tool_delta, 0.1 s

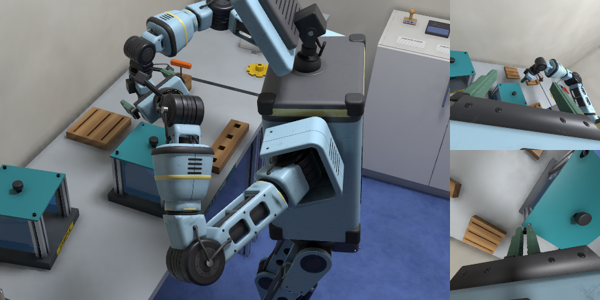R -218 1101 1584, 0 100 1, 41 1 -91, 9. L -161 795 1229, -46 29 84, 74 -39 55, 110. Base. Camera 1325, 2 62 78, 100 -3 0

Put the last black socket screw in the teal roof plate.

R494509513500499492491 L500501500500500500500 B500500500
